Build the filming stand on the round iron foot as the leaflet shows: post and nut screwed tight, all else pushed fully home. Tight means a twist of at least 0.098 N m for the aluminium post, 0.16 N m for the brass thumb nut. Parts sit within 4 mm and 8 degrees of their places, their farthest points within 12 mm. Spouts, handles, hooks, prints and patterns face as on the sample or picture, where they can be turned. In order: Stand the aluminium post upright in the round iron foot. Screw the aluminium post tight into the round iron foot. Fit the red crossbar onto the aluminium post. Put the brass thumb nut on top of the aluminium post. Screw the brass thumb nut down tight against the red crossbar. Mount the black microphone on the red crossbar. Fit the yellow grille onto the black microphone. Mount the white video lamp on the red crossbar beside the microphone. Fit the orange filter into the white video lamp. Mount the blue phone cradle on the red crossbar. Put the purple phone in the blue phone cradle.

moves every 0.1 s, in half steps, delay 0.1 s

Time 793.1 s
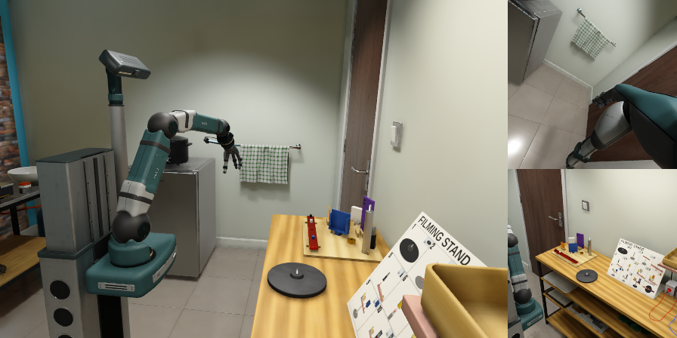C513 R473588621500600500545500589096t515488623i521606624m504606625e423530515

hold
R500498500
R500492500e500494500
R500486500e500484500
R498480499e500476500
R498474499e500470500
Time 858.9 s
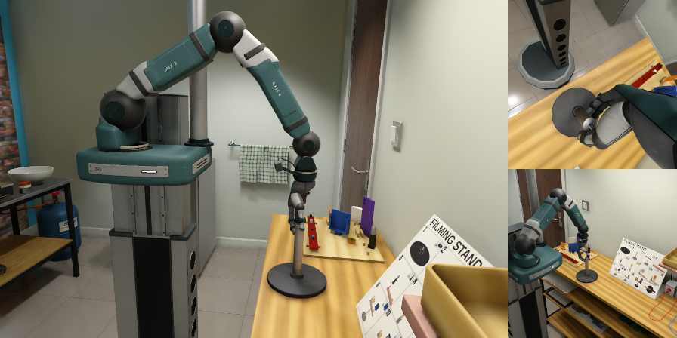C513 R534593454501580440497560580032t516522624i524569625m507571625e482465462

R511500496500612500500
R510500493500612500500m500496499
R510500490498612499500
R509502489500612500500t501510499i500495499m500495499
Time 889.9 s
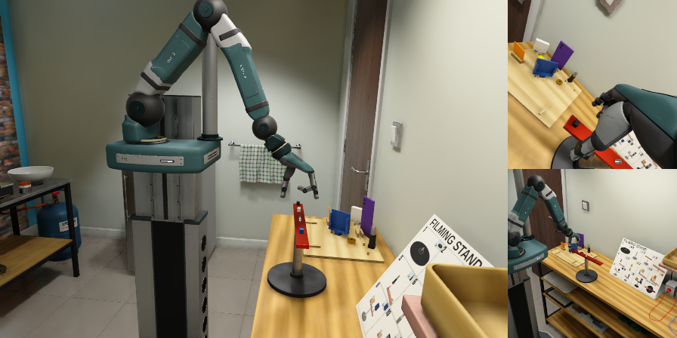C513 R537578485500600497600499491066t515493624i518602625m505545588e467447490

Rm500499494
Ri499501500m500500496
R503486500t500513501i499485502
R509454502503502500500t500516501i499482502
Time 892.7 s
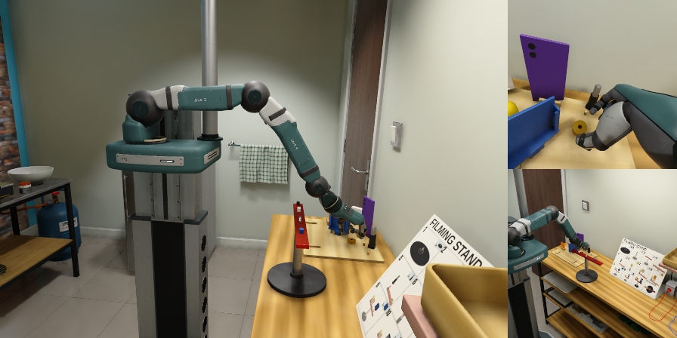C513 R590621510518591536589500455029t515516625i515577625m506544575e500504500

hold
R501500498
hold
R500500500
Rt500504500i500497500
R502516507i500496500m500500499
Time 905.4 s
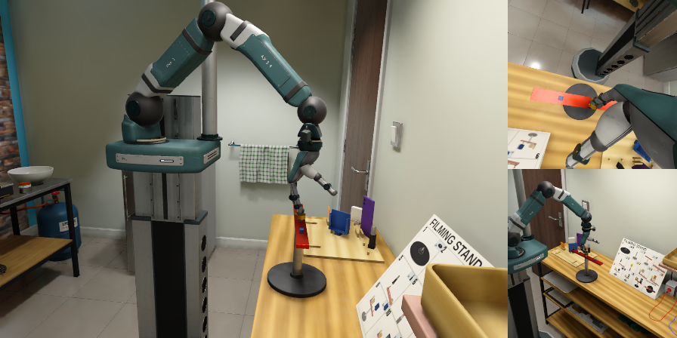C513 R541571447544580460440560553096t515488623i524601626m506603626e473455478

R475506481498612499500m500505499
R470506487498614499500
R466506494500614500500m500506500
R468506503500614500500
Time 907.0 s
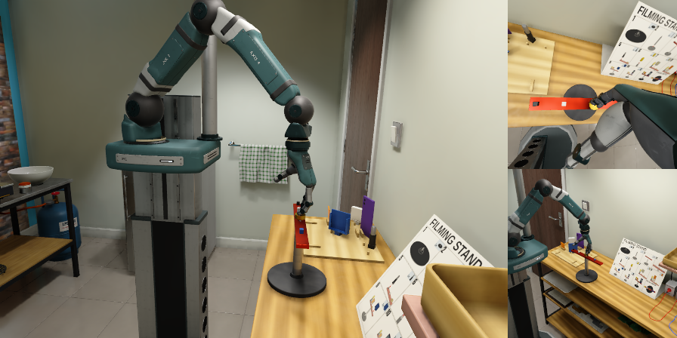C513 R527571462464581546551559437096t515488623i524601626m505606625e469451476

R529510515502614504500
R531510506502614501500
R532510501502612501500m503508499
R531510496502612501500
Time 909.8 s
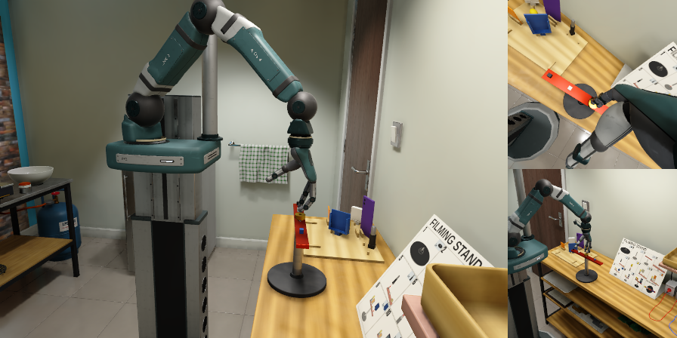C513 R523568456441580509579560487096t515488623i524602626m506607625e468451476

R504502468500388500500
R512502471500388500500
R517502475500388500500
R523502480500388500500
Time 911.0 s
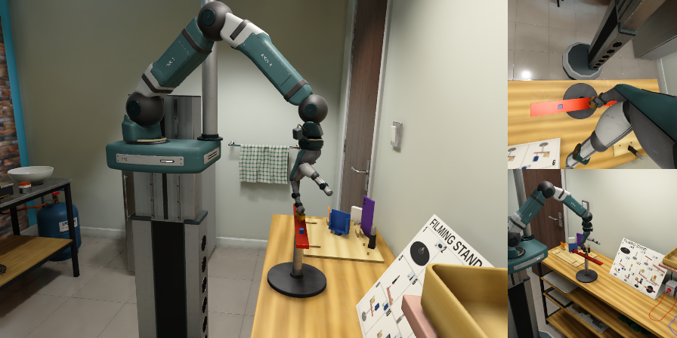C513 R542570447546580461439560552096t515488623i524602626m506607625e473455478

R507498508500466500500
R502500501500492500500
hold
hold
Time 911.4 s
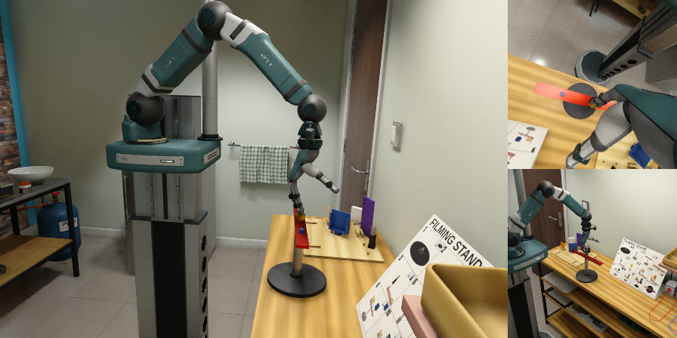C513 R543570448551580469432560542096t515488623i524602625m506607625e473454478

R500508500
R498514499500508500500
R490510490500546500500
R482508481498588499500
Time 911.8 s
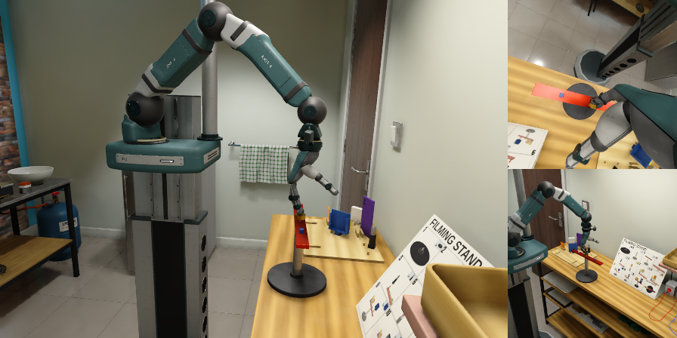C513 R542571448549580466434560546096t515488623i524602625m506604625e473455478

R477506480498610499500m500503500
R472506484500614500500
R470506490500614500500m500505500
R468506496498614499500
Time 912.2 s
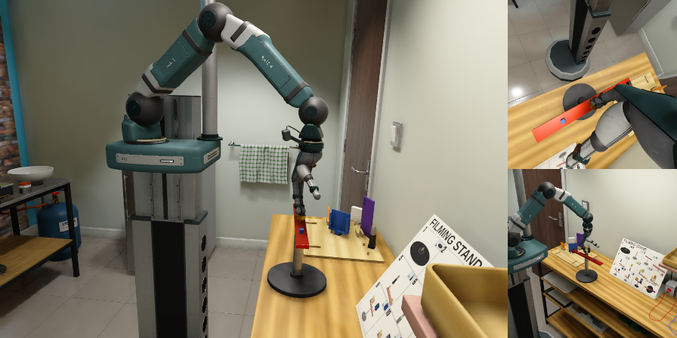C513 R536571444510580441486560579096t515488623i524602625m506604625e474456476

R468506503498614499500m501506500
R468506509500614500500
R471506515500614500500m501506500
R474506521500614500500m501507500
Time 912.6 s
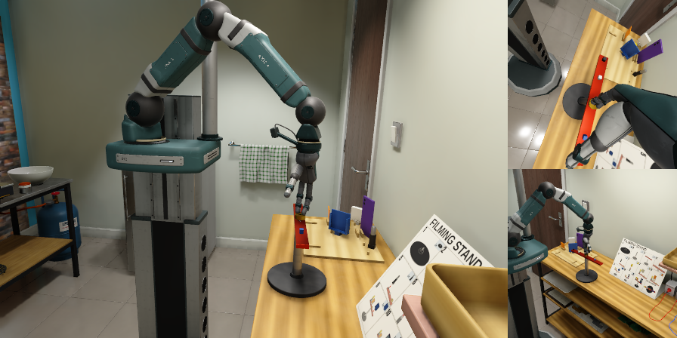C513 R528571446464580452549560563096t515488623i524602625m506604625e473455475

R481506525502614501500
R485508529502614501500m501507500
R491508531502614501500m501507499
R496508532502614504500m501508499
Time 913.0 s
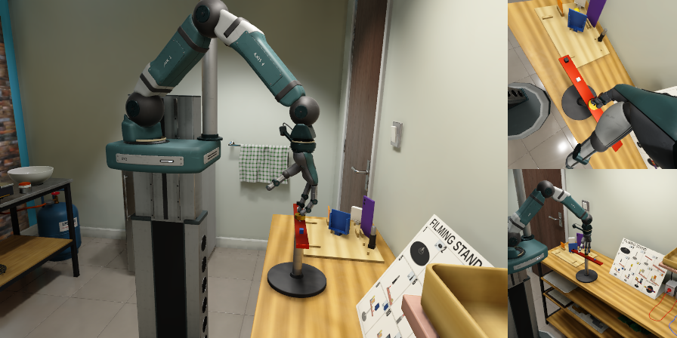C513 R524571453441581494581559506096t515488623i524602625m506605626e471453475

R504508531502614504500
R511508531503614502500m501508499
R517508528503614502500
R522508524502614504500
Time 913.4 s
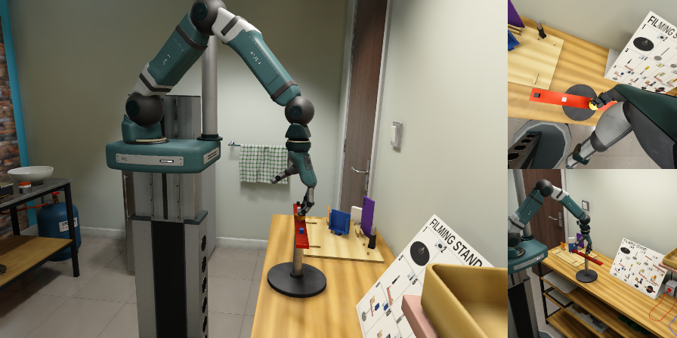C513 R526571461458581541559559445096t515488623i524603625m505606625e469452476

R527508518502612504500m502508499
R529510512503612502500
R531510506502614501500m503508499
R532510501502614501500
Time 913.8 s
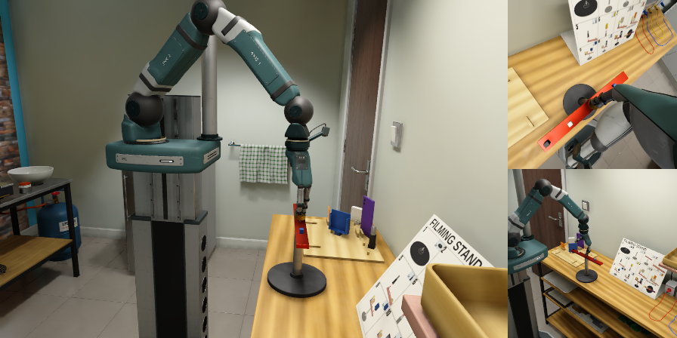C513 R534571464501580560500560420096t515488623i524603625m505606625e469451478

R530510493502614501500
R529510485502614501500
R526510479500612500500
R521510476500614500500
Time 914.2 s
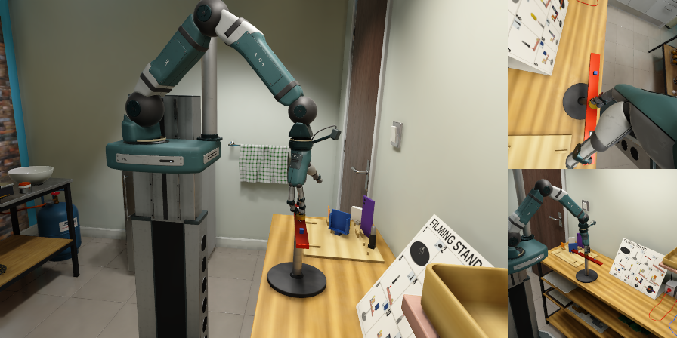C513 R541571461545580540440560447096t515488623i524603625m506607625e470452479

R513510473498614499500m502507500
R509506472498606499500
R506492482500568497500
R505476494500518497500
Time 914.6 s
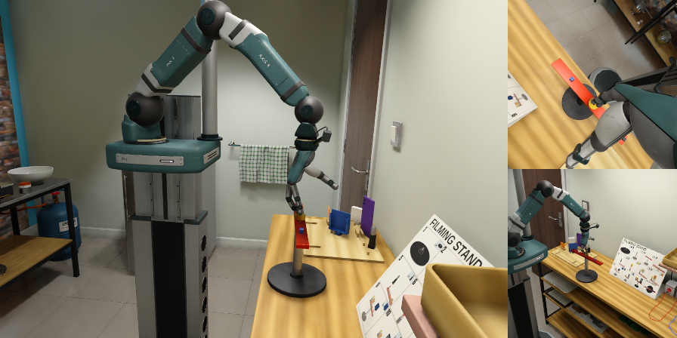C513 R544571454559581498419559504096t515488623i524603625m507608626e472454479

R500478510500458497500m500502499
R493488525500412497500m499495500
R490496530500392497500m498494500
R487500527500388500500m499495500
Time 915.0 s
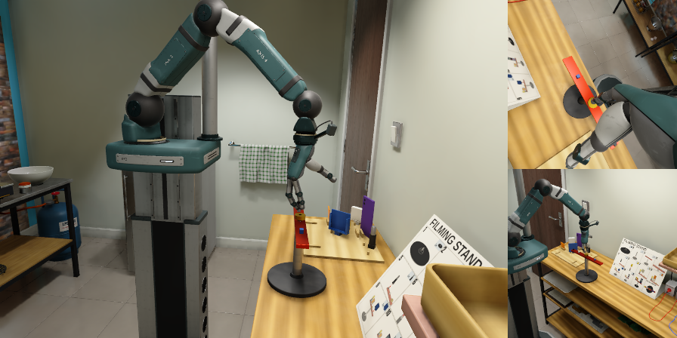C513 R544567458557580520425560473096t515488623i524603625m507610625e470452479

R480502523500388500500
R474504521500388500500
R471502515500388500500
R468502509500388500500
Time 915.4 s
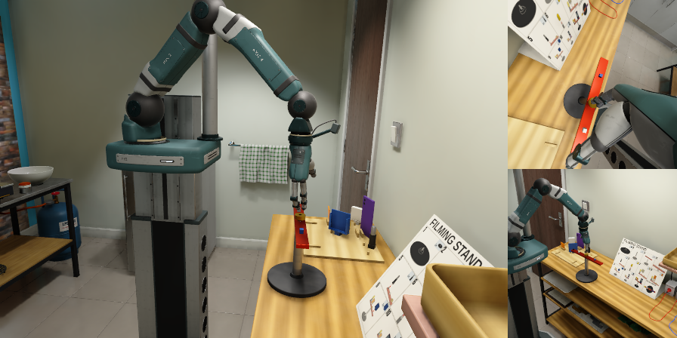C513 R538568464524580555469560426096t515487623i524603625m507607625e468450479

R467502500500388500500
R469502494500388500500
R471500488500386500500
R472500484500388500500
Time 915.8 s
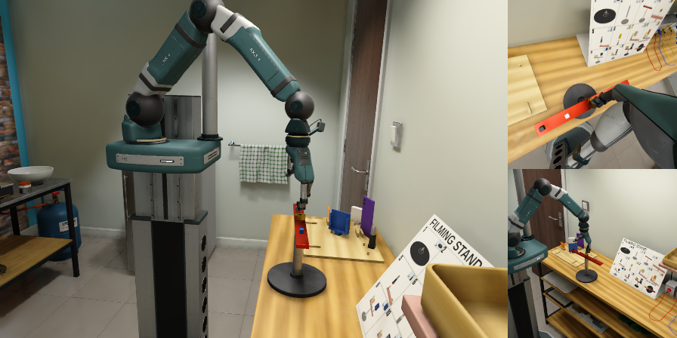C513 R529568463475580555533560427096t515487623i524603625m507607625e468450478

R477502477500388500500
R482504474500388500500
R487504470500388500500
R493502470500388500500
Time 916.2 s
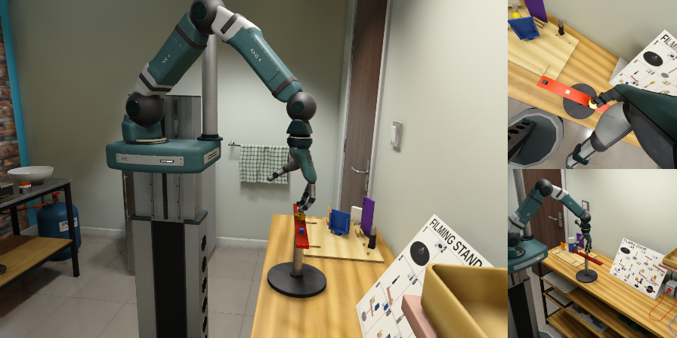C513 R524569457443580518576560476096t515487623i524603625m507607625e468451476

R500500470500386500500
R507502470500388500500
R513502473500388500500
R519502475500388500500
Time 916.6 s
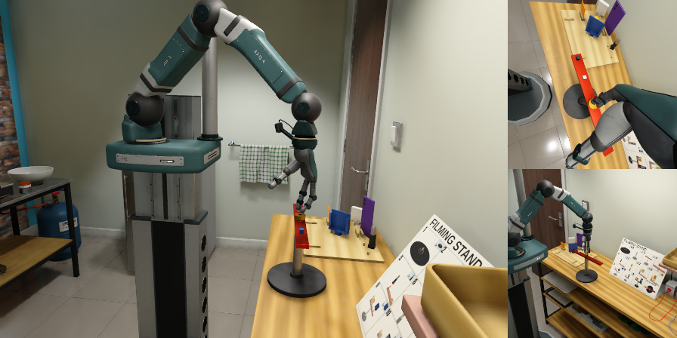C513 R525569449448580470569560540096t515487623i524603625m507607625e470453475

R524502478500388500500
R527502485500388500500
R529502492500386500500
R531502499500388500500
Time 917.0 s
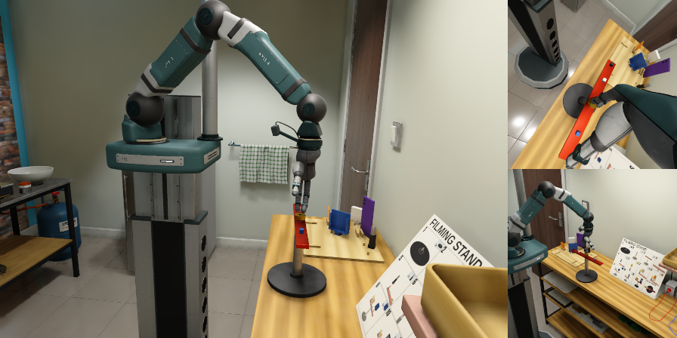C513 R532569443487580441517560578096t515487623i524603625m507607625e472455476

R531502506500388500500
R530502510500388500500
R525502517500388500500
R521502519500396500500
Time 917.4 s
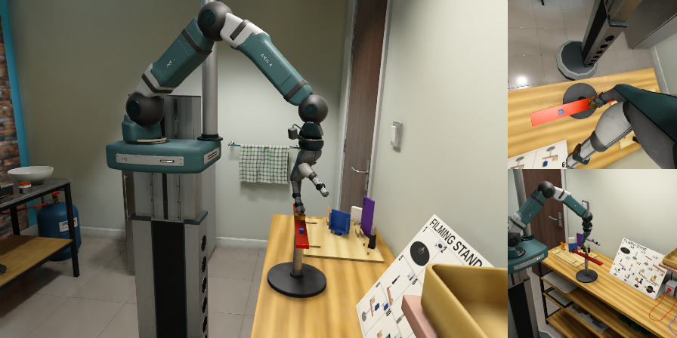C513 R540570445535580451454560565096t515487623i524603625m507607625e473455477

R513500513500434500500
R506498505500474500500
hold
hold
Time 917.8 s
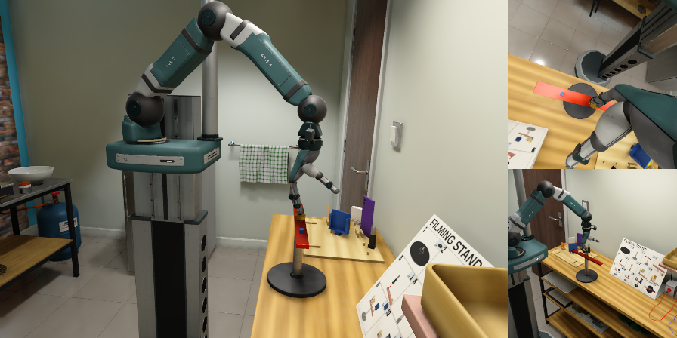C513 R543570448551580469432560542096t515487623i524603625m507607625e473455478

R497508500
R496516499500508500500
R490512490500548500500
R485508481500588500500
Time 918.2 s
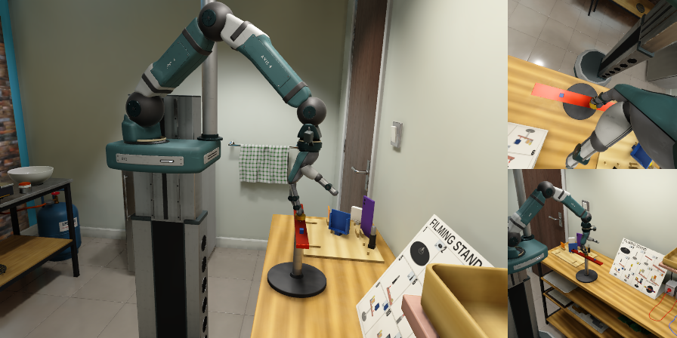C513 R542571448549580466434560546096t515487623i524603625m507604625e473455478

R477506480498608499500m500503501
R472506484498614499500
R470506490498616499500m500504501
R468506496500614500500m500505500
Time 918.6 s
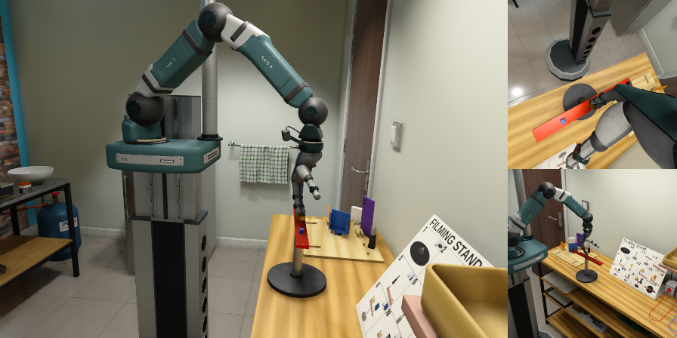C513 R535571444504580440494560580096t515488623i524603625m506604626e474456476

R468508503500614500500
R468508509500614500500m500506500
R472508514500614500500
R475508519500614500500m500507499
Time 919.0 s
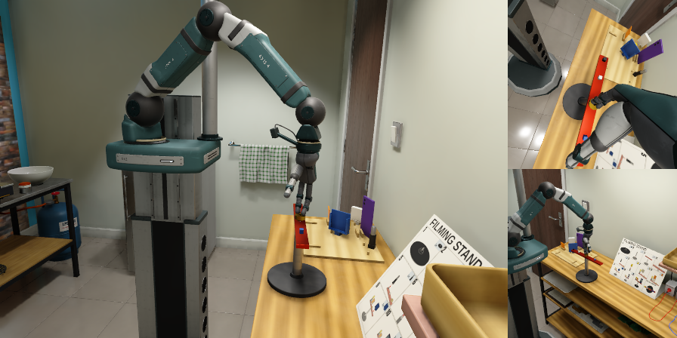C513 R528571446464580452549560563096t515488623i524603625m506604626e473455475

R479508524502614501500m500508499
R484506528502616501500
R491506531502616501500m500508499
R499508532502614501500m500508499
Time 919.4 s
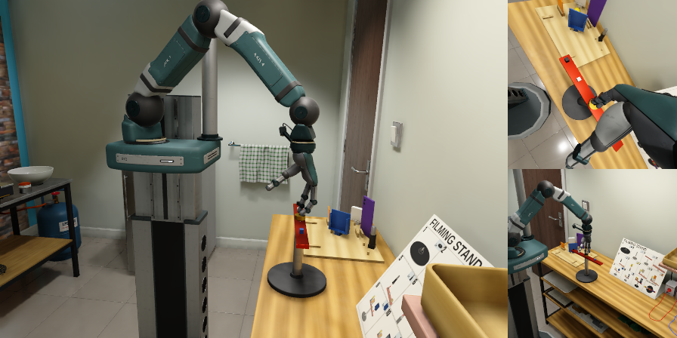C513 R524571454441581501581559498096t515488623i524603625m506605625e470453475

R507508530503614502500m500508499
R510508530502614504500
R515508527502614504500
R520508523503614502500m501508499
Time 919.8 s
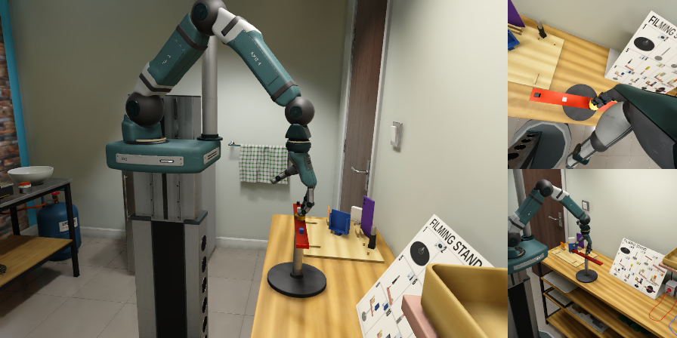C513 R526571461457581540559559445096t515488623i524604625m506606625e469452476

R525508517503614502500
R529508512502614504500
R531510506502614504500
R531510499502612501500
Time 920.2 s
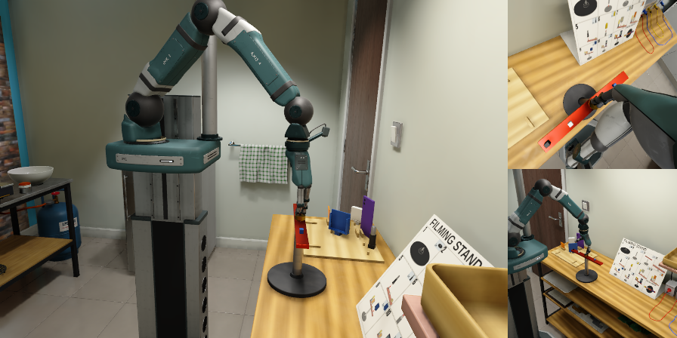C513 R534571464501580560499560420096t515488623i524604625m506607625e469451478

R529510492502612501500
R528510486502614501500m502507500
R525510481500614500500
R520510477500614500500m501506500
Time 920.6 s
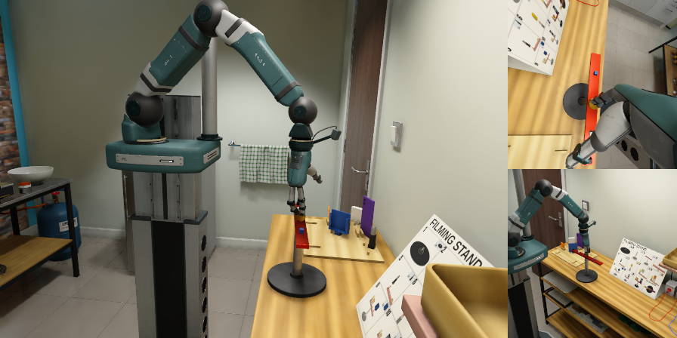C513 R541571461545580540440560447096t515488623i524604625m506607625e471452479

R513510473500614500500
R509508472498606499500
R506492482500568497500
R504476495500520497500
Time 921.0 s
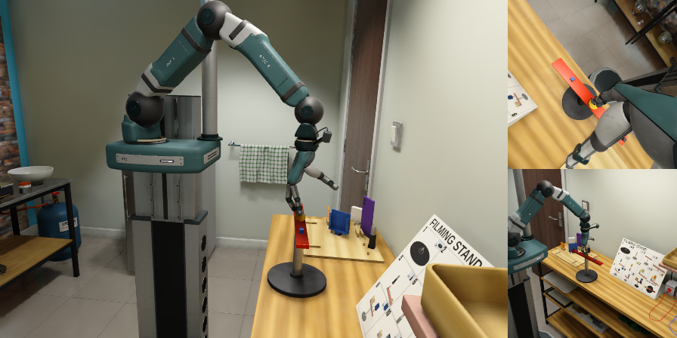C513 R544571454559581498419559503096t515488623i524604625m507608626e473454478

R499476512500460497500m500501499
R493488525500412497500m499495500
R491498528500392500500
R487502527500388500500m500496500
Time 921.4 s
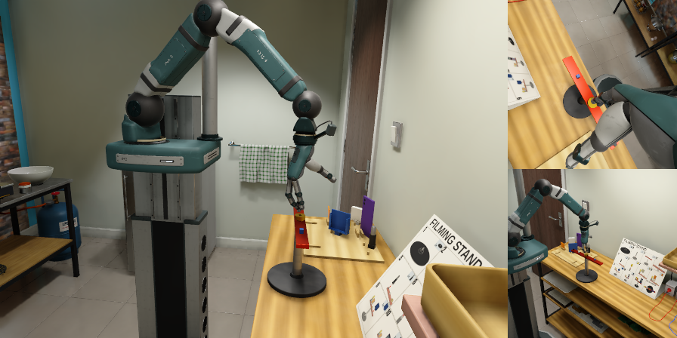C513 R544567458557580520425560473096t515488623i524604625m507609625e470452479

R480502523500388500500m500498500
R474500521500388500500
R471500515500388500500
R468502509500388500500
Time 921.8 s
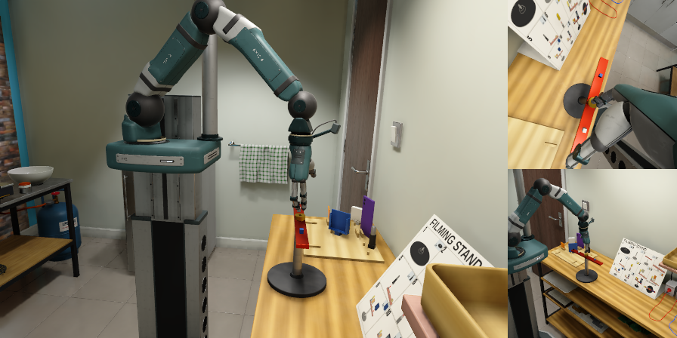C513 R537568464517580558477560424096t515487623i524604625m506607625e468450479

R467504500500388500500
R469502494500388500500
R471502488500388500500
R472502484500388500500
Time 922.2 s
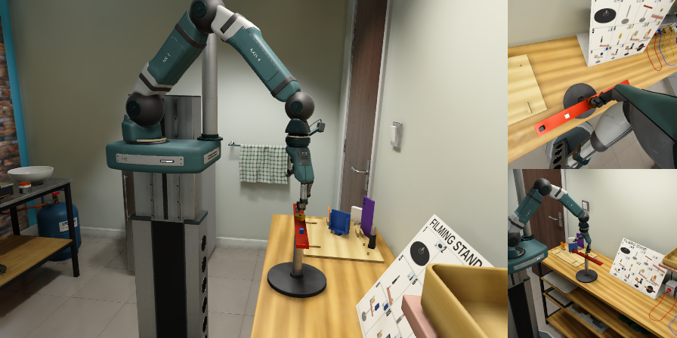C513 R529568463475580555533560427096t515487623i524604625m506607625e468450478

R477502477500386500500
R482502474500388500500
R487502470500388500500
R493502470500388500500
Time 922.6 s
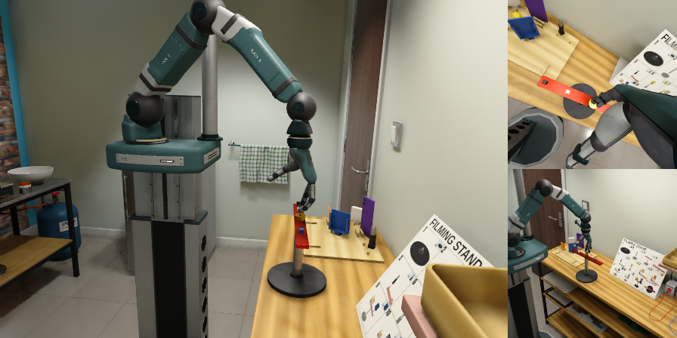C513 R524569457443580518576560476096t515488623i524604625m506607625e468451476

R501502468500388500500
R507502470500386500500
R513502473500386500500
R519502475500388500500
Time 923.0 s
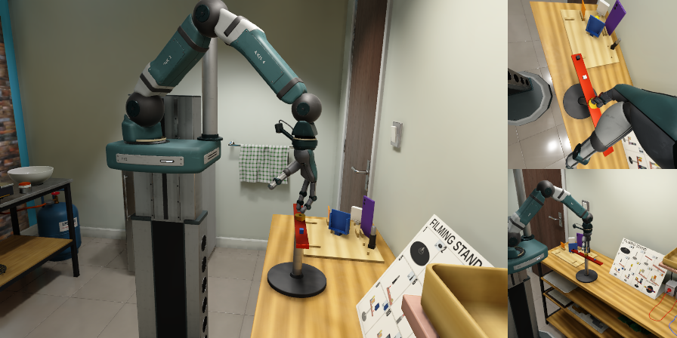C513 R525569449448580470569560540096t515488623i524604625m506607625e470453475

R523502480500388500500
R527502485500388500500
R530502490500388500500
R531502499500388500500
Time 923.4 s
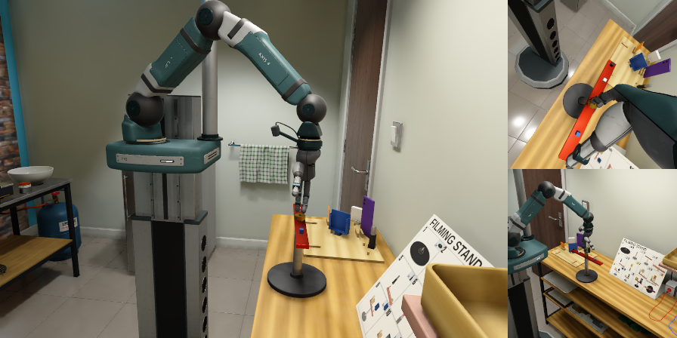C513 R532570443487580441517560578096t515488623i524604625m506607625e472455476

R531502506500388500500
R530502510500388500500
R525502517500388500500
R521500519500396500500
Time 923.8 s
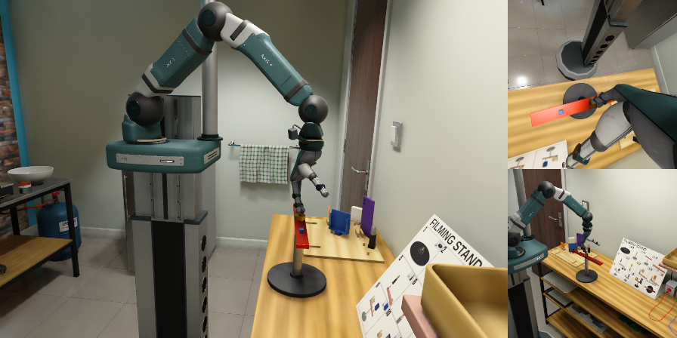C513 R540570445535580451454560565096t515488623i524604625m506607625e473455477

R512500514500434500500
R505500506500474500500
hold
hold
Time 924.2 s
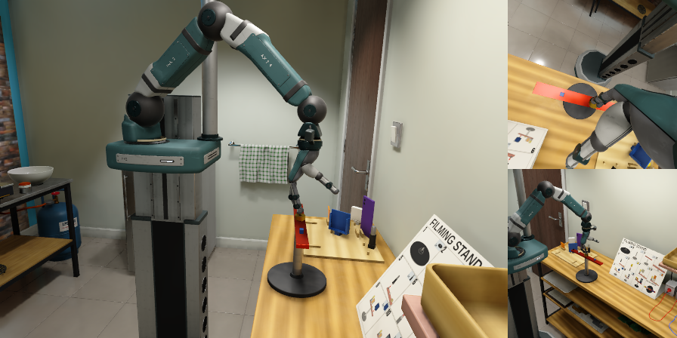C513 R543570448551580469432560542096t515488623i524604625m506607625e473455478

R498508499
R497514498500508500500
R490512490500546500500
R483508482500588500500
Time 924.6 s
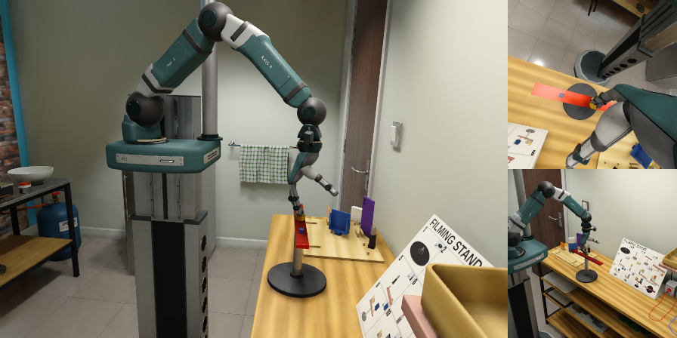C513 R542572448549580466434560546096t515488623i524604625m506605625e474455478

R477506480498610499500
R473506482498614499500m500504500
R470506490498614499500m500504501
R468506496500614500500m500505501
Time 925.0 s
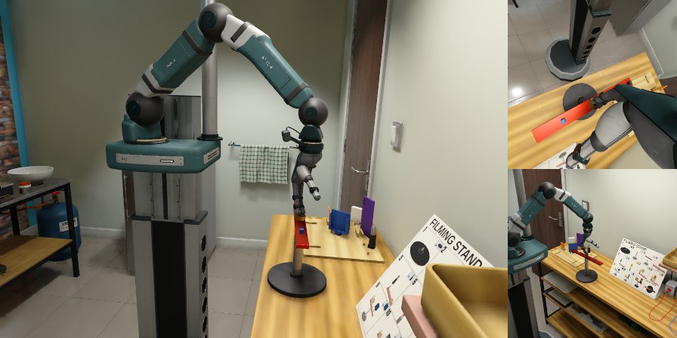C513 R536572444510580441485560579096t515488623i524604625m506604625e474456476

R468506503500614500500
R468506509500614500500m500506500
R471508515500616500500
R474508521500616500500m500507499
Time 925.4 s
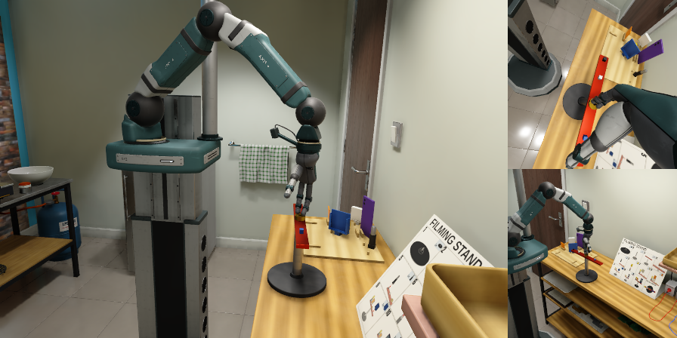C513 R528571446464580452549560563096t515488623i524604625m506604626e473455475

R481508525502614501500
R485508529502614501500m500508499
R493508530502614501500
R497506530502614501500m501508499
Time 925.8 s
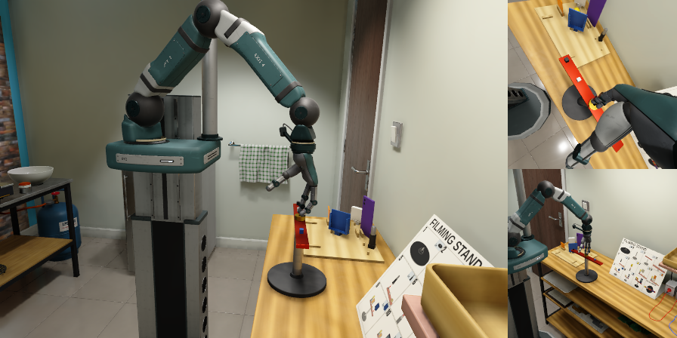C513 R524572453441581495580559506096t515488623i524604625m506604626e471454475

R504506531503614502500m501509499
R510508530502614504500
R518508526502614504500
R522508524502614504500m501508499
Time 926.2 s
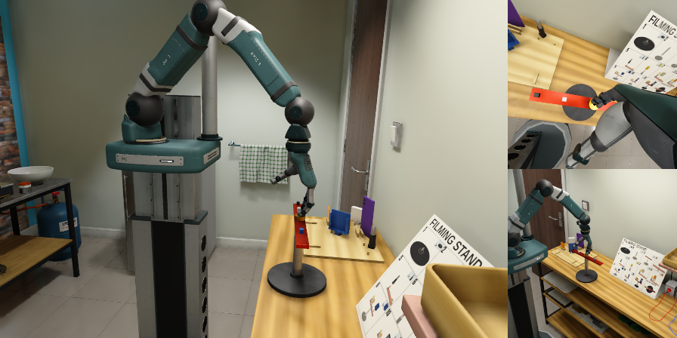C513 R526571461457581541559559445096t515488623i524604625m506606625e469452476

R525508517503614502500
R529508512502614501500m502508499
R531510506502614501500
R531510499503614502500
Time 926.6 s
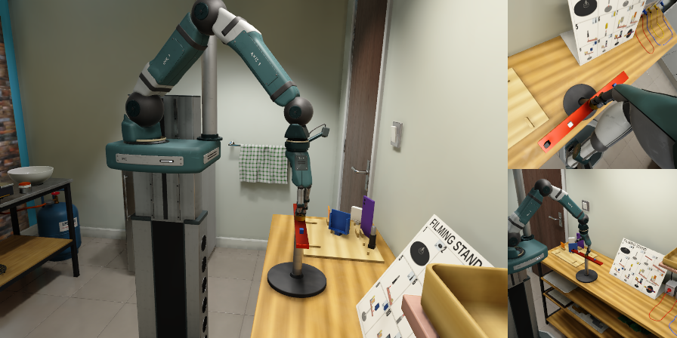C513 R534571464502580560500560420096t515488623i524604625m505607625e469451478

R530510493502612501500m503507499
R528510486502612501500
R525510481500614500500
R521510476500614500500
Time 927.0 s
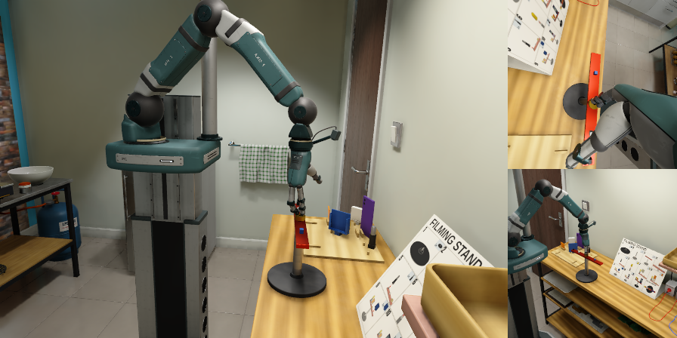C513 R541571461545580540440560447096t515488623i524604625m507607625e471452479

R513510473500614500500
R509506472498606499500
R505490481500568497500
R502476494500518497500m500505500
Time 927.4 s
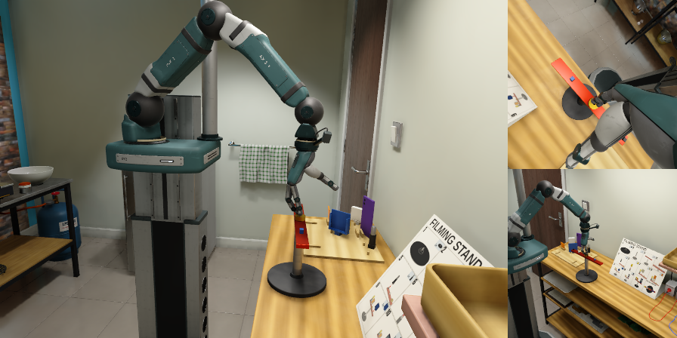C513 R544571454559581498419559503096t515488623i524604625m508609625e473454478

R499478512500460497500m499499500
R496488525500414497500m498495501
R491496528500392497500m499494500
R487502527500388500500m499496500
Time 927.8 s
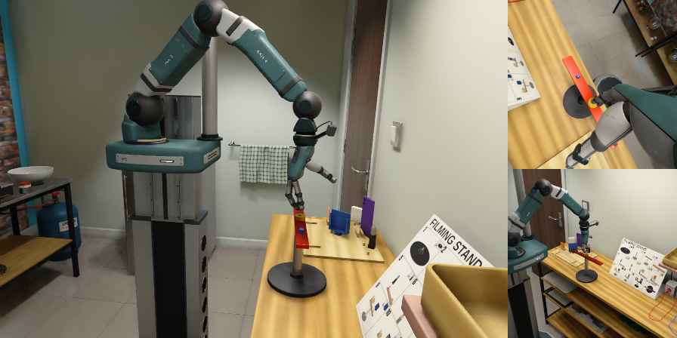C513 R544568457557580520425560474096t515487623i524604625m507609625e470452479

R479502524500388500500m500498500
R474502521500388500500
R472500514500386500500
R468502509500386500500
